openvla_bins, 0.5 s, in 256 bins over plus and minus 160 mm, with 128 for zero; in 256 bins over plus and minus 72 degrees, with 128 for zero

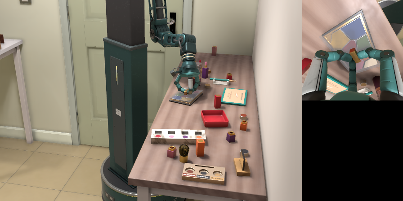R 175 -33 1750, 2 92 40, -6 -40 92, 12, tips 0 -11 132, 19 11 137, -9 5 138. Base. Camera 710, 0 -91 -41

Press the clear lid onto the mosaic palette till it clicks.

128 127 127 128 128 128 23 128 127 128 138 134 133 119 133 135 128 128 128
